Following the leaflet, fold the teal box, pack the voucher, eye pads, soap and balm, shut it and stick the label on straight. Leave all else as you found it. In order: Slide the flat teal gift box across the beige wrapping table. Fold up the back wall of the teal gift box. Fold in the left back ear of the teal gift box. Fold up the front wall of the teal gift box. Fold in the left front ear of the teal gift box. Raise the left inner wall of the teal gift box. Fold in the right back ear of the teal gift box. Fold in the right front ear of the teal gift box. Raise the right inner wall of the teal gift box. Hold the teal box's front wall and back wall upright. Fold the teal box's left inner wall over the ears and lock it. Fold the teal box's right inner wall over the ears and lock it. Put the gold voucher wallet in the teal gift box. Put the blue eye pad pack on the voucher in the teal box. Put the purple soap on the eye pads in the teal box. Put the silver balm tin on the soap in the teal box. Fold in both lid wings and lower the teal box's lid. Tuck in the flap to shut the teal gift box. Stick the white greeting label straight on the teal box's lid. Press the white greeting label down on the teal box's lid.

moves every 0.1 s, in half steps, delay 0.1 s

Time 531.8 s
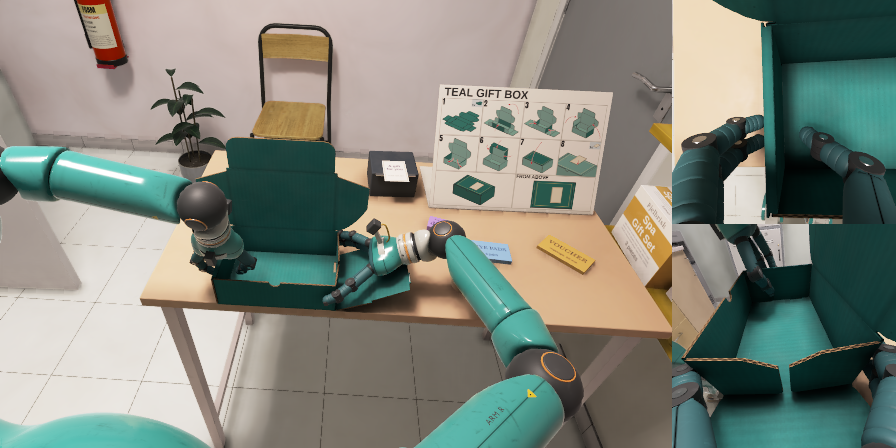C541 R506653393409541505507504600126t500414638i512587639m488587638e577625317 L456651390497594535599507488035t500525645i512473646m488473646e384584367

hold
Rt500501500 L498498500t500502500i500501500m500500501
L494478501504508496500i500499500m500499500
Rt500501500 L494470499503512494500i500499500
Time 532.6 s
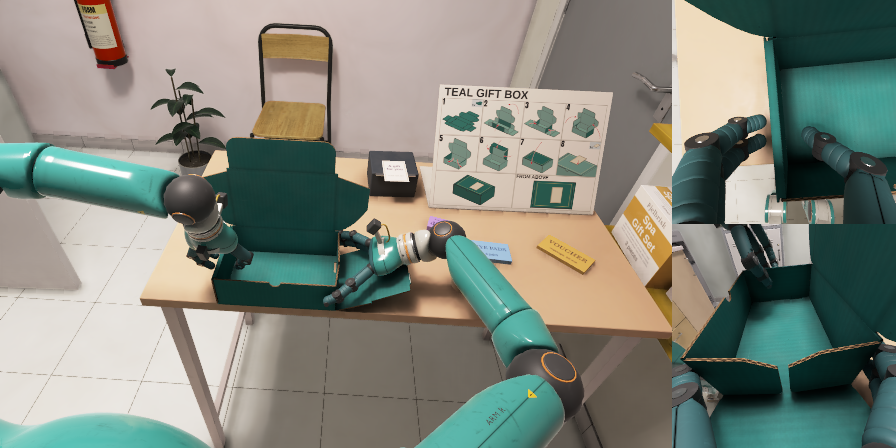C541 R506653393409541505507504600126t500411637i512586639m488587638e577625317 L456647389502593536598505483037t500527645i512474647m488474647e380582366

L494470499507518493500t500502500i500498500m500499500
Rt500501500i500501500 L490444499517538488500t500503500i500497500m500497500
L490450501523550489500
L496474502528554495500t500503500i500497500m500497500
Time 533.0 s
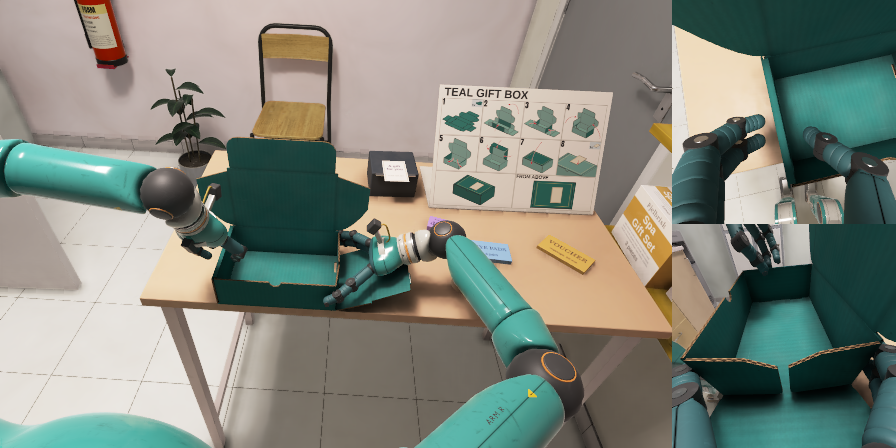C541 R506653393409541505507503600126t500412637i512587638m488587638e577625317 L454638390517588544592502461041t500530645i512471647m488472647e370581362

Rt500501500 L500486504529554493500
L501488506527556491500t500503500i500497500m500497500e433512471
L501490508527556487500i500498500m500498500
L501496508527556485500t500502500i500498500m500497500
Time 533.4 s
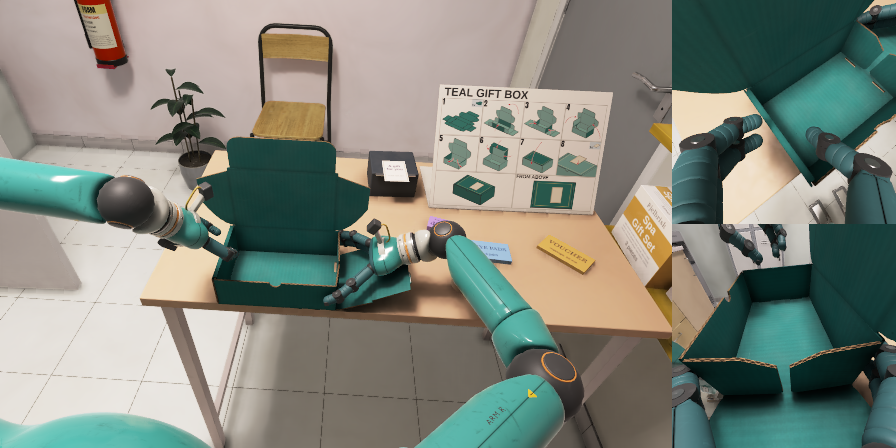C541 R506653393409541505507503600126t500412637i512588638m488587638e577625317 L455635391542576549568509428047t500533645i512469647m488469647e356584357

Ri500498501 L501502508522558482500
Rt500500501 L503506508518556480500t500502500i500498500m500498500
L503508508514548482500i500498500
L503506506512542485500m500499500
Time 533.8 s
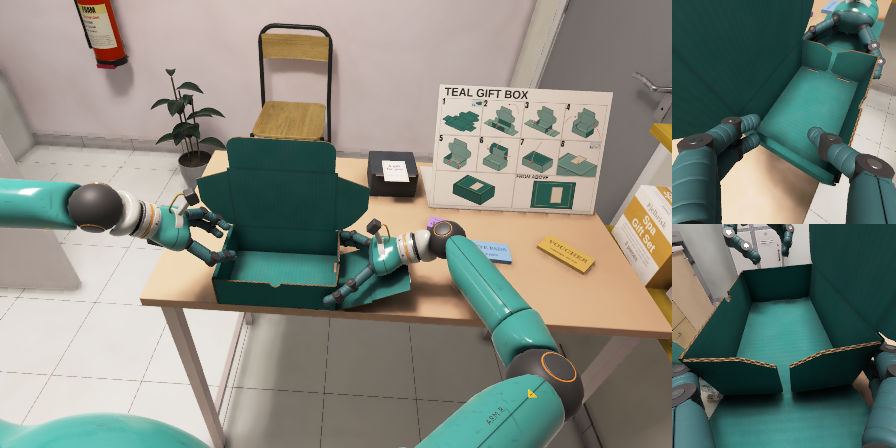C541 R506653393409541505507503600126t500412637i512587638m488587638e577625317 L456636392569563537537514408050t500534645i512467647m488467647e344591350

L503506506510538485500t500502500i500498500m500498500
L503506508508536485500
L503508510508534485500
L503508508506532485500e493564509
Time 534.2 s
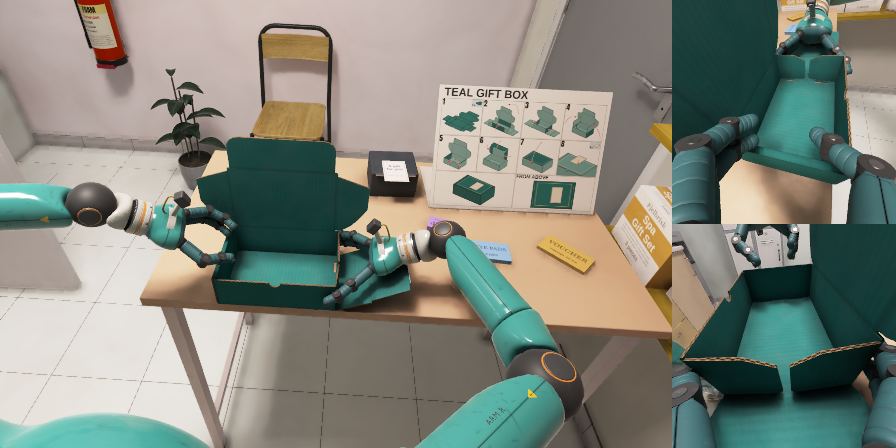C541 R506653393409541505507504600126t500411637i512587638m488587638e577625317 L457637394583552520513517402053t500536645i512466647m488466647e342596349

L502512504505528487500e495566511
Re500504500 L502522502503518492500e499550506
L502526500504510496500e500532504
L502522500502504498500
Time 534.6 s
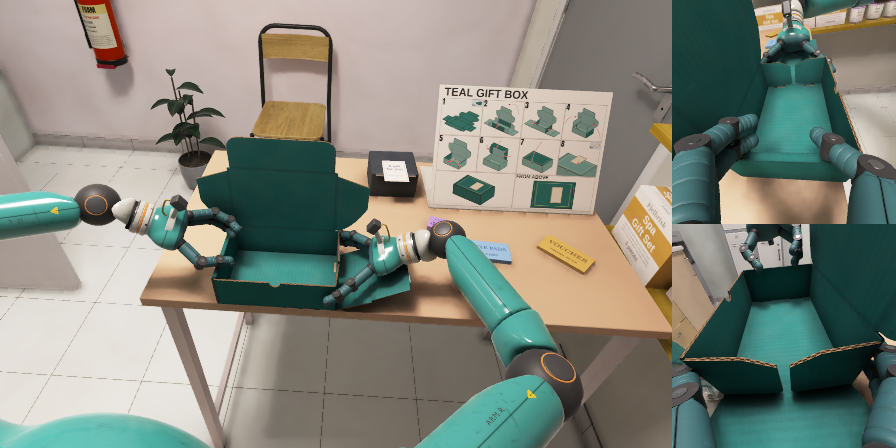C541 R506653393409541505507504600126t500411637i512587638m488587638e577626317 L458641394588546510500519402054t500536645i512465647m488465647e341607351

L500520498
L500526498
L500532498t500501501
Rt500501500 L498538500t500502501
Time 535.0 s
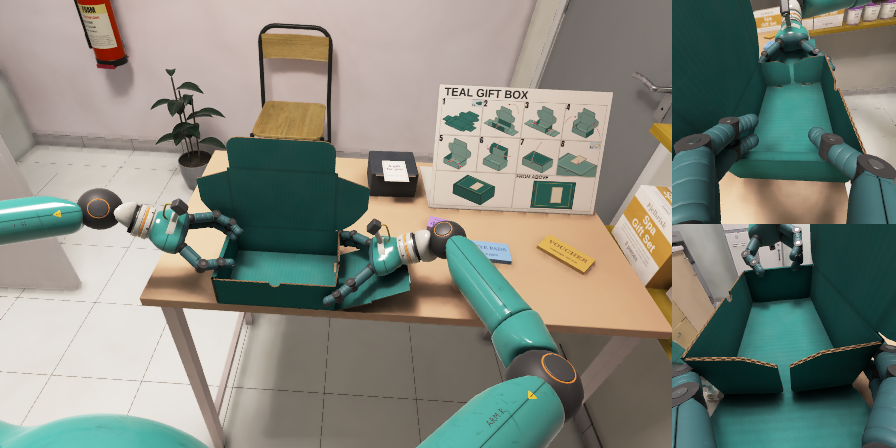C541 R506653392409541505507503600126t500412638i512587638m488587638e577626317 L458642394589545509501519402052t500534645i512465647m488465646e341608351

L498540500t500503501
Rt500501500 Lt500504502
Ri500498501
Rt500499500 Lt500505502
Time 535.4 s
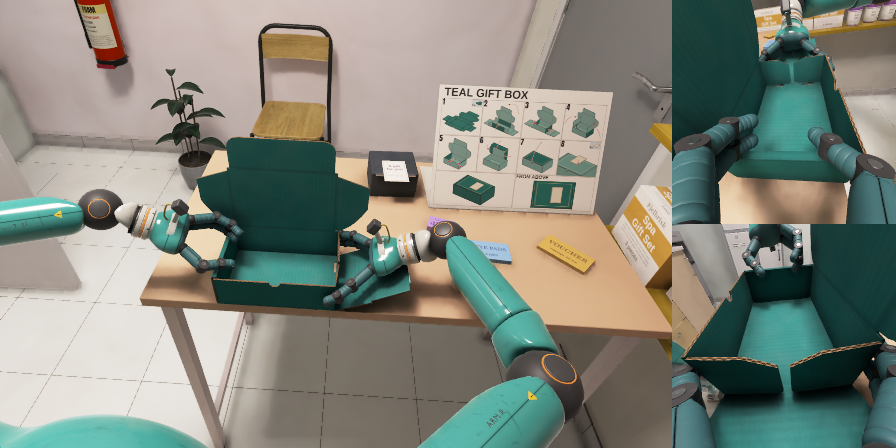C541 R506653392409541505507503600126t500412637i512587638m488587638e577626317 L458642394589546509501517402053t500535646i512465647m488465646e342609351

hold
R502502504t500495497i500502498m500504498 L498532500
R508502503t500496497i500503497m500504497 L498524498t500505501
R520496502t500498498m500502498 L498520500
R536486500i500501499e507500491
R546478499500502498500t500504502m500498501e509498489 L500522498t500504500
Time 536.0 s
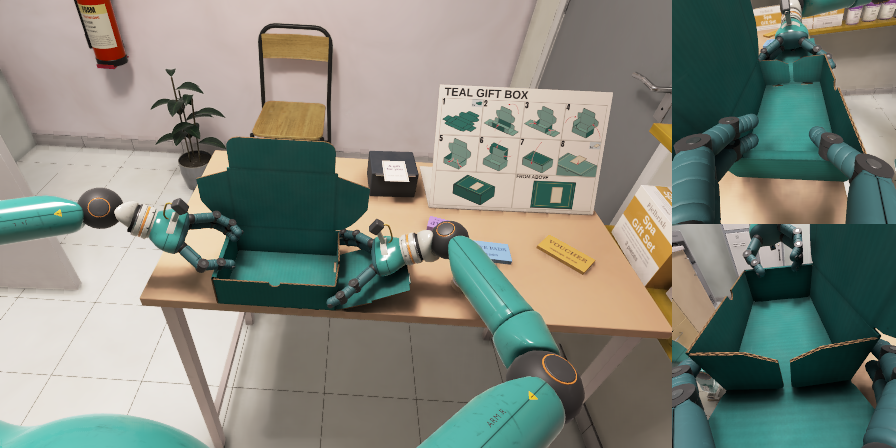C541 R509652392409541505507503600126t500409635i512590636m488590636e578626316 L458642394588546508500518402054t500536646i512465647m488465647e342609351

R550476499500502496500t500508505i500496502m500495503e511488487
R550472501501502494500t500504504i500497503m500497503
R550472501503504490500t500502502m500497502
R548472499502506486500t500504503i500498502m500497503
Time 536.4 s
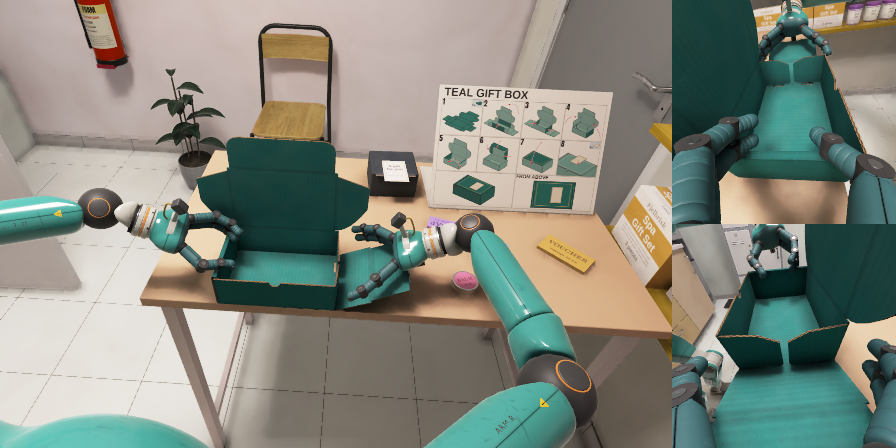C541 R520646392410544507509502600126t500414639i512587638m488587638e580622313 L458642394589546509500518402053t500536646i512465647m488465647e342609351

R548474501500508486500i500496503m500496503
R545478505500510486500t500506504i500495504 Lm500499500
R543484507501510488500t500505503m500495503
R541490508499512490500t500505502i500489506m500495503
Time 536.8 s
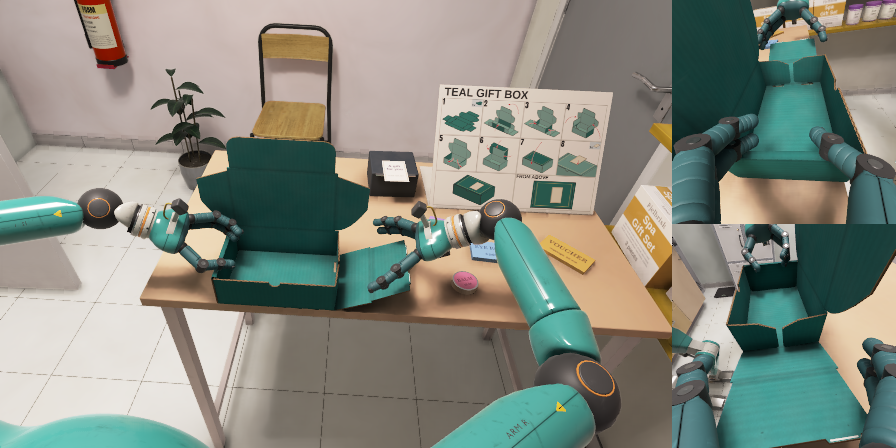C541 R531641392416553513515500599126t500419642i512584641m488583641e583616310 L458642394589546509500518402053t500536646i512465647m488465647e342609351

R539494510497512490500t500504502i500493504m500495503 Lt500505500
R539496510497512490500i500494503m500490504
R537498510499512492500t500506502i500495502m500496503
R539498508499514492500t500509501i500495501m500490502e507484489
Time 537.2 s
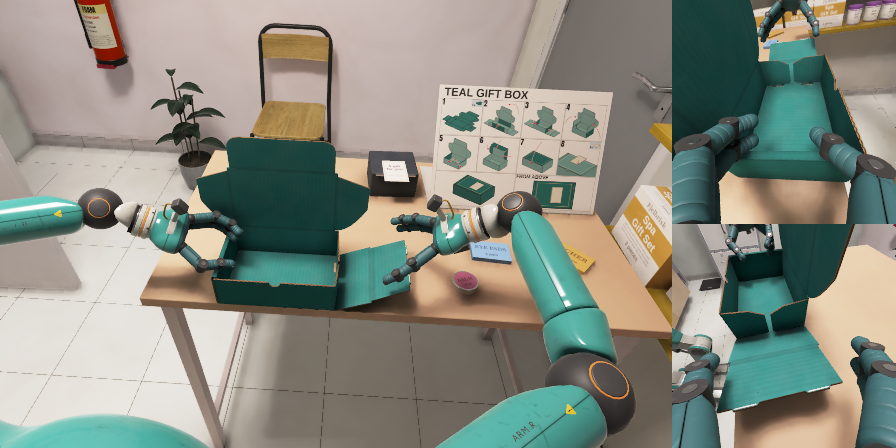C541 R539640394422559519524500597126t500423645i512576645m488575645e584614308 L458642394589546509501518402054t500536645i512465647m488465647e342609351

R541498506497514492500m500493501e507480487
R541498504497512492500t500506500i500494500m500493500
R538500502497512492500t500502500i500495500m500496500
R538500500497512492500t500507500i500489500m500496500 Lm500498501
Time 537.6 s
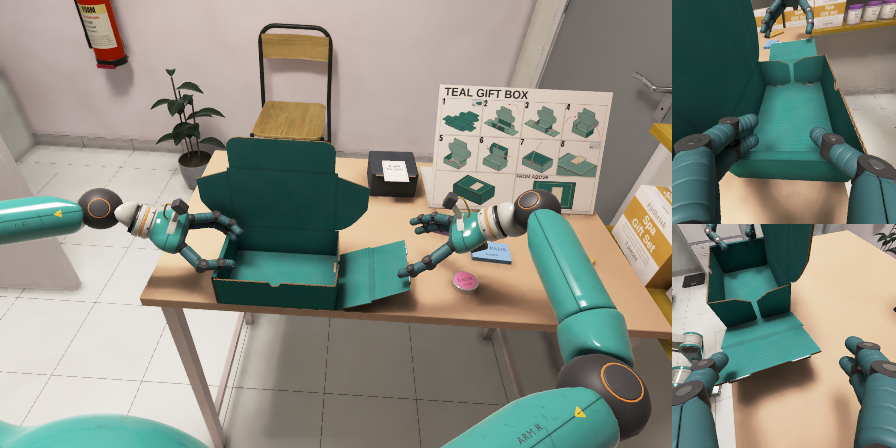C541 R548639395427564526533500594118t500433646i512569647m488566647e585610305 L458642394589546509501518402054t500536645i512465647m488465647e342609351

R538500498495512492500t500502500i500495500m500496500 Lt500504501
R536504498495514490500t500508500i500495500m500495500
R530510499495512490500t500506500i500495500m500496500 Lm500499500
R524516499493512493500t500508500m500490500
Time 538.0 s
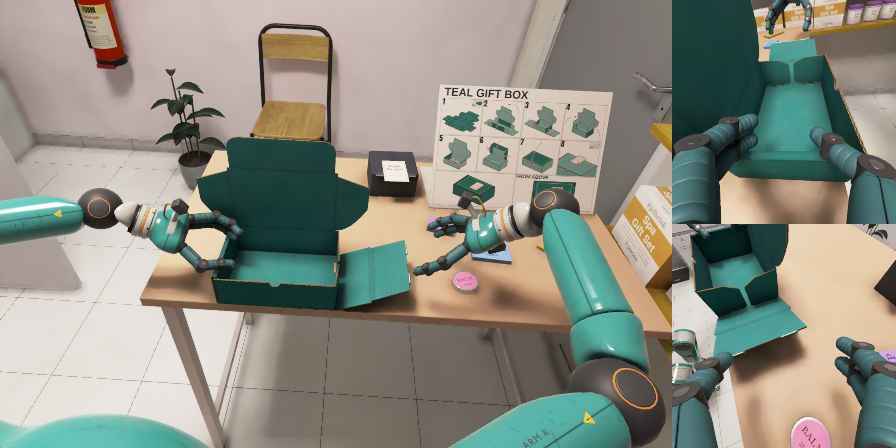C541 R556640394434569530542500591105t500439646i512561647m488561647e586608302 L458642394589546509501518402054t500536645i512465647m488464647e342609351

R518522500493512493500t500506500i500495500m500496500 Lt500505501
R514528500493510493500t500506500i500495500m500490500
R510532501491510493500t500506500i500495500m500496500 Lm500499499
R508534503491512493500t500506500i500489500m500490500
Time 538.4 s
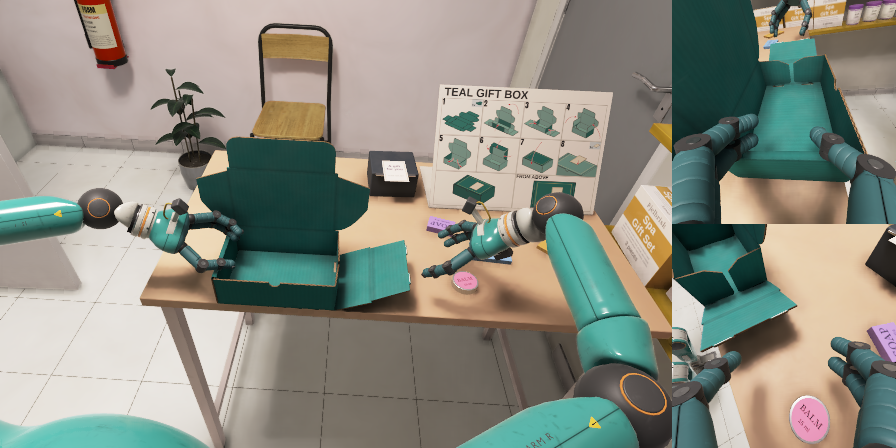C541 R560645394441574532549503587090t500447646i512555647m488553647e587608301 L458642394589546509501518402054t500536646i512465647m488465647e342609351

R508534503491512491500t500506500i500495500m500496500
R506526501491508493500i500495500m500496500 Lm500499500
Rt500499500i500496500m500497500
Rt500499500
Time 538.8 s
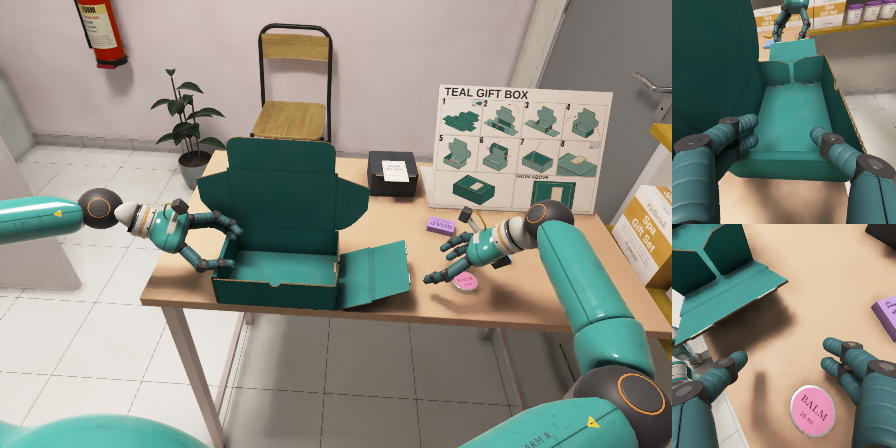C541 R562651394447579531556505583077t500453646i512548647m488547647e587609301 L458642394589546509500518402054t500536646i512465647m488465646e342609351

Rt500501500
Rt500504500i500496500m500497500
R490512503t500502500i500499500m500499500
R474530501t500503500i500497500m500496500
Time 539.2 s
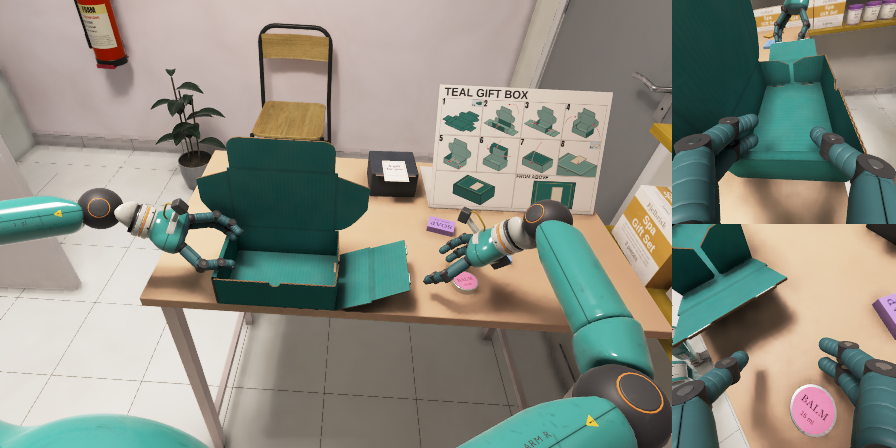C541 R561652394447579531556505583072t500455646i512543647m488544647e587609301 L458642394589546509500518402054t500536646i512465647m488465646e342609351

R458532501494502503500t500500499i500501500m500501500e500506498 Lt500504501
R450514501489506507500e497500506
R456492499481516508500t500499500i500502500e495492511
R473472495473530509500e496480504 Lt500504500
